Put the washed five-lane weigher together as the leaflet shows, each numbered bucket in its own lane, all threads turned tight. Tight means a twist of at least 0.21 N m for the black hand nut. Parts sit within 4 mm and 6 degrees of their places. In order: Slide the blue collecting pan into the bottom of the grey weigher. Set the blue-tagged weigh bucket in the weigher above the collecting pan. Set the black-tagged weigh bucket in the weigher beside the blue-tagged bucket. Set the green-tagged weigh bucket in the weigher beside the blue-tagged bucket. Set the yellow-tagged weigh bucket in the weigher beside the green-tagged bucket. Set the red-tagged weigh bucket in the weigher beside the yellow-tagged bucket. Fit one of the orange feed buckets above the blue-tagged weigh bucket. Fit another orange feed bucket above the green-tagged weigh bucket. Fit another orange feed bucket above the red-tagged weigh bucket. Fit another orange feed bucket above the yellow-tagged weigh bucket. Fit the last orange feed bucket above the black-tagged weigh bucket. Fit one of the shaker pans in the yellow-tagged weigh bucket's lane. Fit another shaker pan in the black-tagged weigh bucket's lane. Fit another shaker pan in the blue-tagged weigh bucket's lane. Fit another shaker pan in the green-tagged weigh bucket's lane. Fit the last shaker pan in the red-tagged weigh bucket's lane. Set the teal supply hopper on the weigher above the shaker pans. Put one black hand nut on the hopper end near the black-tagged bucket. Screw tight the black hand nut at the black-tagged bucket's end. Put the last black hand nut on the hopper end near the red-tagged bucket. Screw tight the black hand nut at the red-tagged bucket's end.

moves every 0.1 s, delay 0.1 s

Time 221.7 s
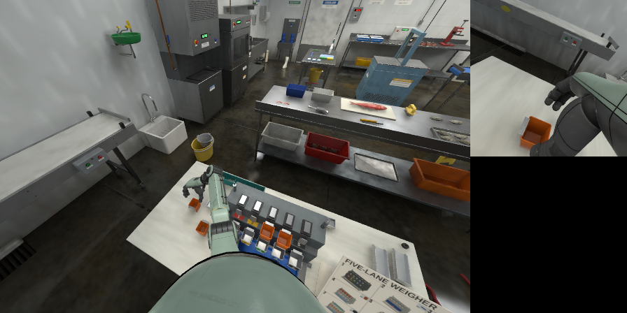C545 R441716378490596476408500540078t519508649i531605650m508605650r487549580e494649301 E503545

R499502499
hold
hold
R500505500
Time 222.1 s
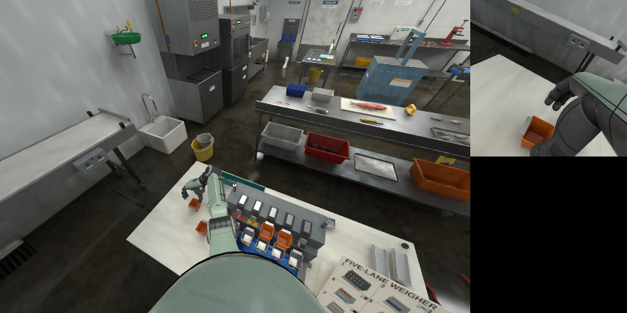C545 R440718378491597476406500535078t519508649i531605650m508605650r487549580e493647303 E503545

R500512500
R500516499
R501517499501501500500
R501516499
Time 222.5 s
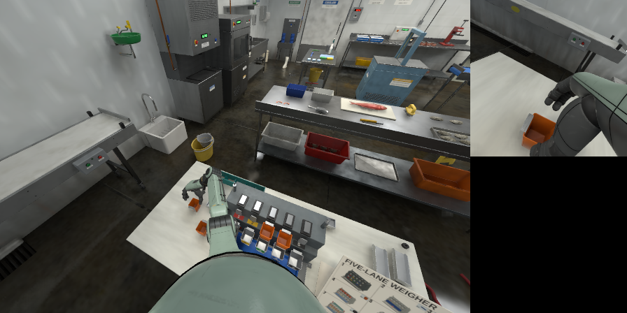C545 R440722377491596475406500535078t519508649i531605650m508605650r487549580e493646304 E503545

R501515499
R500512500
R500509500
R500505501
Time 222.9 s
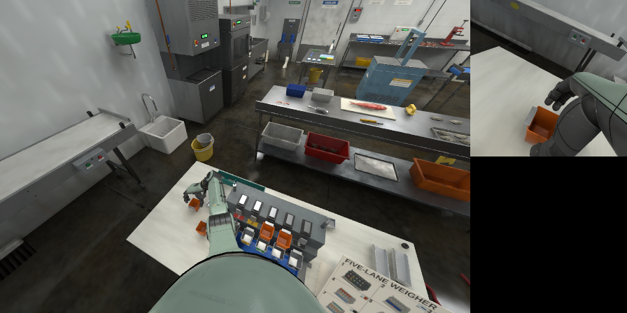C545 R440729377491597476407500536078t519508649i531605650m508605650r487549580e492645306 E503545

hold
hold
Rt500502500i500499500m500498500
Rt500505500i500495500m500495500
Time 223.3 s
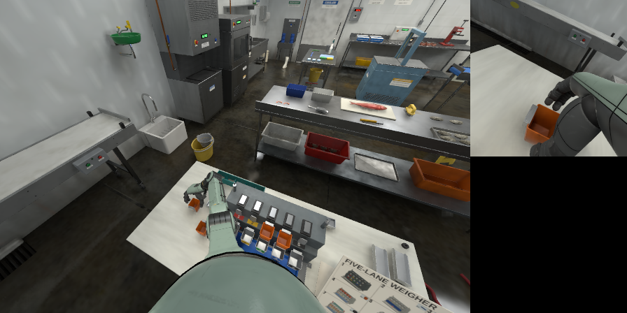C545 R440730377491597476407500536078t519508649i531605650m508605650r487549580e492644306 E503545

Rt500508500i500492500m500491500
Rt500510500i500490500m500490500
Rt500511500i500489500m500489500
Rt500510500i500489500m500489500
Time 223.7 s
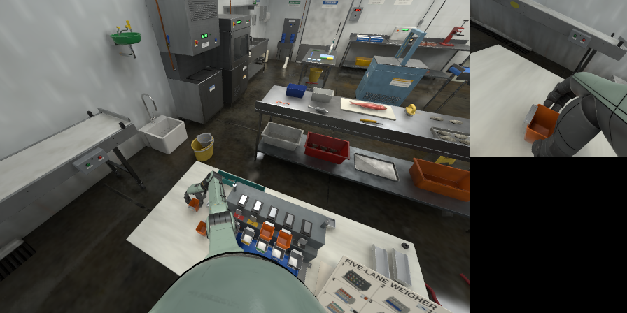C545 R440730377491597476407500536060t519517649i531595650m508595650r487549580e492644306 E503545

Rt500509500i500494500m500495500
Rt500500499i500499499m500499499
Rt501507499i499497499m500497499r500500498
Rt501513498i499494499m499494498r500500496
Rt501515498i499493499
Rt501516498i499491499m500492498r500500496
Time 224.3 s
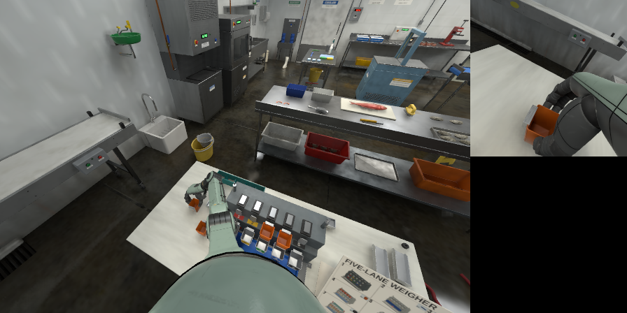C545 R440730377491597476407500536051t520520649i531590650m508590650r487549578e492645306 E503545

Rr500500497
Rr500500497
Rr500500497
R500498500
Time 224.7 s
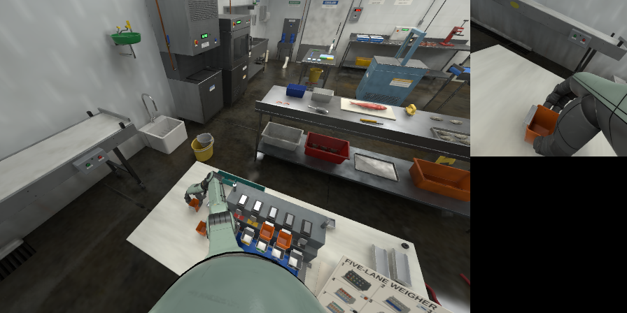C545 R440730377491597476407500536050t519521649i531590650m509589650r487549573e492645306 E503545

R500492500r500501497
R499485499
R496476499500503500500r500501497
R493469499500507500500
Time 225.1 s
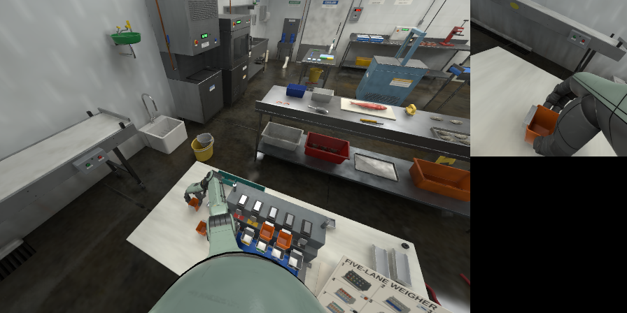C545 R440727377490597476407500536050t519521649i531590650m509589650r487550570e493646304 E503545

R488465498499511500500r499501498
R482464498499514499500
R477463497499517499500
R473460497499520500500
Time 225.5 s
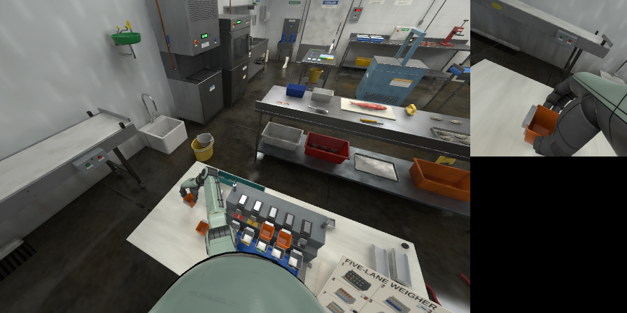C545 R434712377488597478414500551050t519521649i531590650m509589650r486551568e492652295 E503545

R471458497499522500500
R470459497499523500500
R470460496499524500500
R470460496499525500500
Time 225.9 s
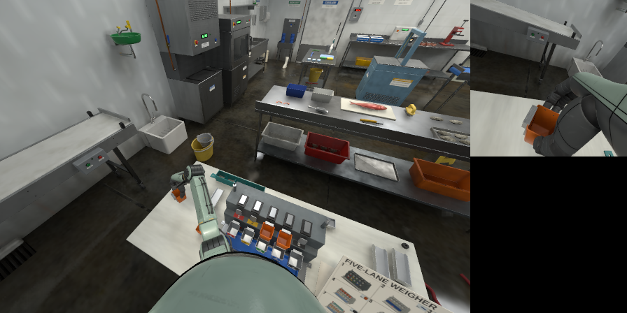C545 R422694375481597482435502576050t519521649i531590650m509589650r486551568e488656288 E503545

R469459496500526500500
R468459496501526500500
R467459495500527500500
R466458494500529500500
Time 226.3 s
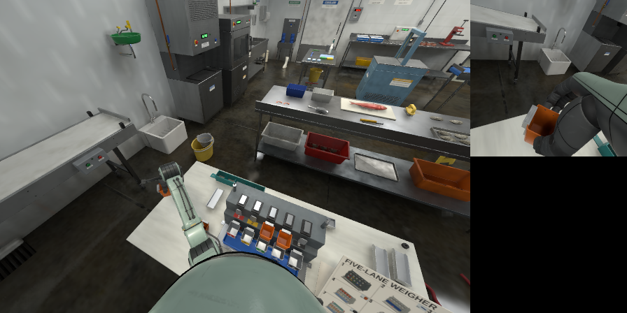C545 R408676374476597491470501595050t519521649i531590650m509589650r486551568e479655285 E503545

R465457495501530500500
R467462495501528499500
R471468495500525499500
R479477496500519499500
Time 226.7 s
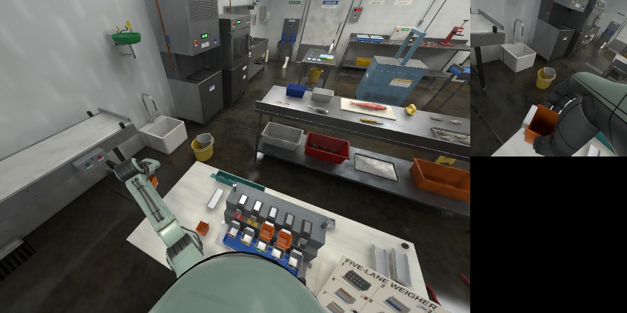C545 R393658372474596504514500599050t519521649i531590650m509589650r486551568e462647287 E503545

R487486498500512499500
R495494499500506499500
hold
hold
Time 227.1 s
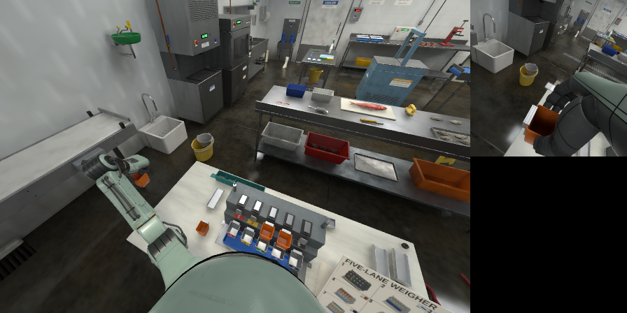C545 R387651371476597509534500594050t519521649i531590650m509589650r486551568e452640288 E503545

R500500500
hold
hold
B498500497
B493500488
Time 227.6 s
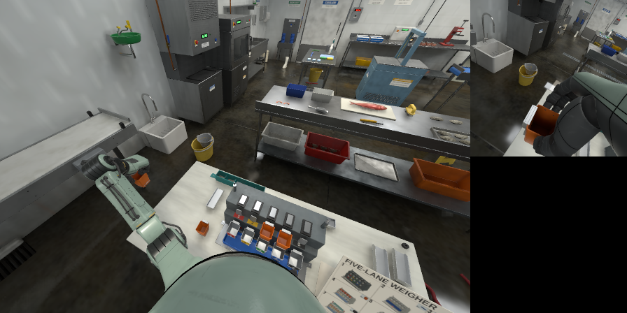C545 R387651371476597509534500594050t519521649i531590650m509589650r486551568e452640288 E503545

B486500477
R502498499 B480501466
B474501456
B470501449
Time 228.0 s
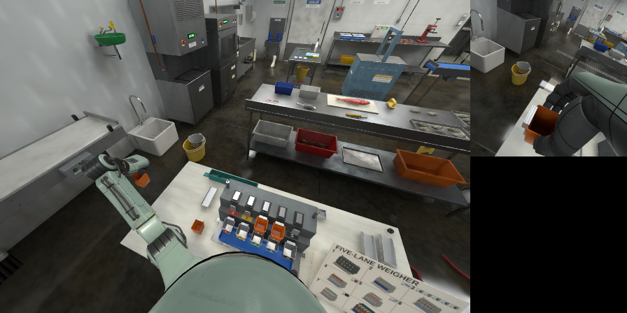C545 R387651371476597509534500594050t519521649i531590650m509589650r486551568e451640288 E503545

B466502444
R500500500 B464502439
B463502439
B463502439
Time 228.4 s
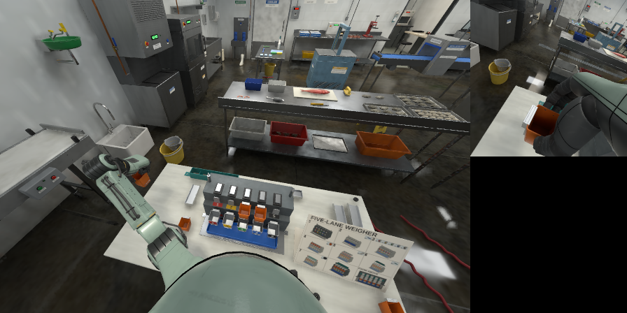C545 R387651371476597509534500594050t519521649i531590650m509589650r486551568e452640288 E503545

B464502441
B467502446
B471502452
B476501460
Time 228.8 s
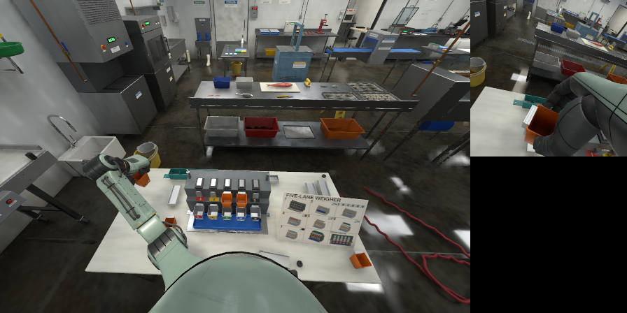C545 R387651371476597509534500594050t519521649i531590650m509589650r486551568e451640289 E503545

B481501470
R499500500 B487501480
R499500500 B494500490
R499500500 B495500493
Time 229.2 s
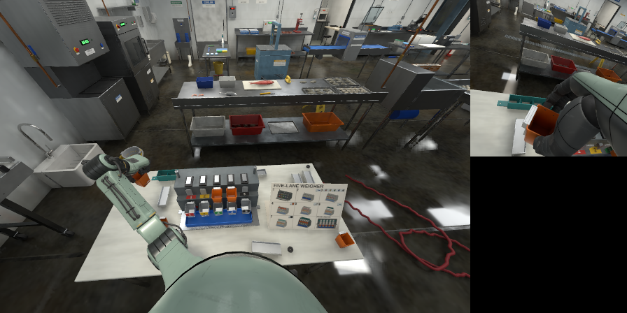C545 R387651371476597509534500594050t519521649i531590650m509589650r486551568e452640289 E503545

B488501483
B477501469
R502497498 B468502459
R502496496 B462502452
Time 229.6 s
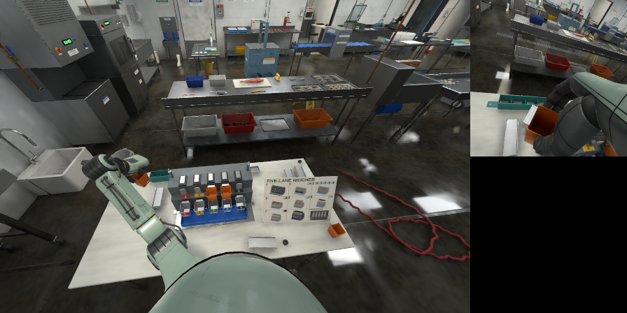C545 R387652370476597509534500594050t519521649i531590650m509589650r486551568e451640287 E503545

R502498498 B460502449
B462502451
B467502456
B475501467
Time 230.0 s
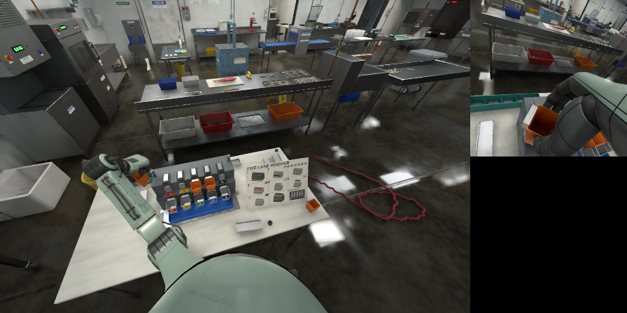C545 R387651372476597509534500594050t519521649i531590650m509589650r486551568e451640289 E503545

B485501482
R499500500
R498501501
hold
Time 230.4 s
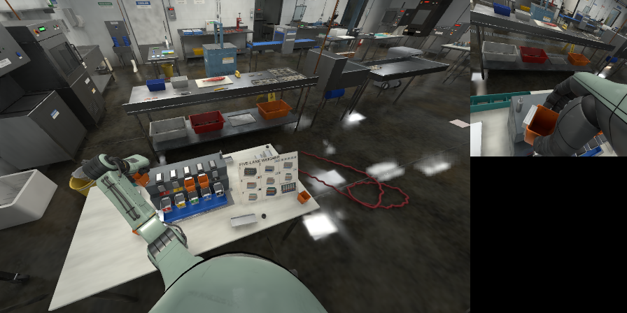C545 R387651371476597509534499594050t519521649i531590650m509589650r486551568e452640289 E503545

hold
hold
hold
hold
